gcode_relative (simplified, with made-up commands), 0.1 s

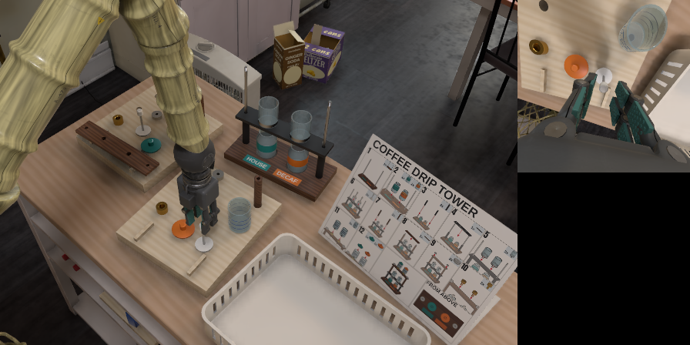R 512 -440 1009, 1 0 -100, -24 -97 0, 34. Base. Camera -210 -840 2089, 63 22 -75, 35 -94 2

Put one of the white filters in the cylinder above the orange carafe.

G91 G1 X-0.1 Y-0.1 Z-7.8
